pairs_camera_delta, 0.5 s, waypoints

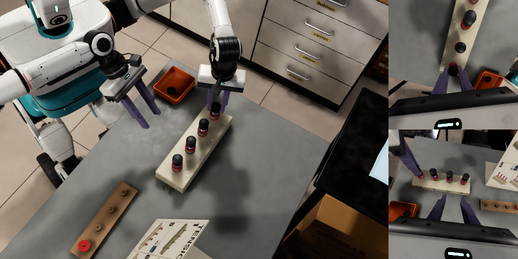R -126 -34 1151, 43 69 57, -53 71 -46, 46. L 67 -70 1243, -6 51 86, -99 -14 1, 29. Base. Camera 1135, 6 -51 -86

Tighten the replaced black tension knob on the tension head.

R: position x=+0 y=+0 z=+0 | L: position x=+0 y=+1 z=+1 rotation rx=-2.3 ry=+19.0 rz=+32.1 grip=-10 | base forward=+0 left=+0 turn_left=+0.0
